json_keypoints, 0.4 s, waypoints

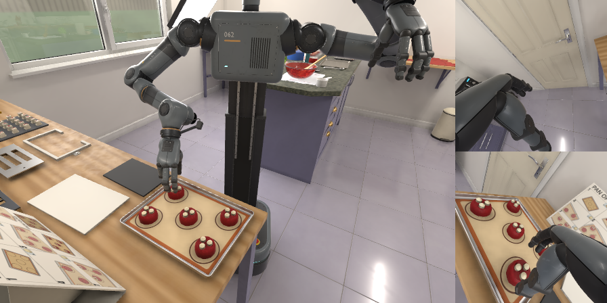R 491 -189 74, 0 1 -100, 100 6 0, 74, tips 17 2 124, 28 92 125, 6 92 125, -13 40 66. L 440 357 445, 0 -2 -100, -97 -24 0, 96, tips 17 13 122, 29 -106 123, 6 -107 125, -18 -107 121. Base. Camera 1081 56 572, -84 -11 -53, -14 99 2
{"right": {"points": [490.7, -190.3, 193.9, 443.7, -191.7, 73.9, 537.4, -186.0, 73.9], "thumb": [16.6, 1.6, 123.6], "index": [27.7, 92.1, 124.8], "middle": [5.6, 91.9, 124.6], "ring": [-13.1, 40.1, 66.2]}, "left": {"points": [439.7, 359.2, 565.4, 383.4, 343.2, 445.7, 495.9, 371.4, 445.1], "thumb": [16.9, 12.7, 122.0], "index": [29.1, -106.0, 123.5], "middle": [5.6, -106.9, 124.6], "ring": [-18.0, -107.0, 121.0]}, "base": [0.0, 0.0, 0.000]}

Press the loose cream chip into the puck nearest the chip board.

{"right": {"points": [551.4, -54.0, 198.6, 505.2, -59.9, 78.4, 598.1, -46.3, 78.7], "thumb": [16.7, 2.1, 123.6], "index": [27.8, 92.3, 124.8], "middle": [5.6, 92.1, 124.6], "ring": [-13.1, 40.1, 65.9]}, "left": {"points": [439.9, 359.5, 565.2, 383.6, 343.5, 445.5, 496.1, 371.7, 445.0]}}
